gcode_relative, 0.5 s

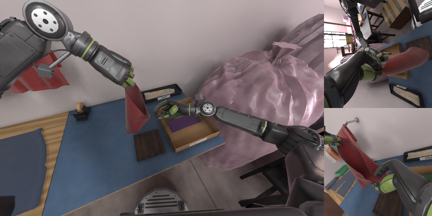R 440 -3 1029, -34 87 -36, 92 39 7, 17, tips 15 30 124, 23 63 125, 7 63 125, -10 40 66, -22 39 60. L 449 103 1197, 56 -22 -80, 59 78 20, 0, tips 14 -43 124, 24 -51 126, 6 -51 125, -10 -43 56, -22 -42 51. Base. Head -3 46. Camera 104 -4 1424, 69 -3 -72, -5 -100 0

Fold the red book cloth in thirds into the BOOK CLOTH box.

T1 G91 G1 X-16.1 Y15.9 Z0.3 A-0.6 B-1.7 C-3.8 S17.6
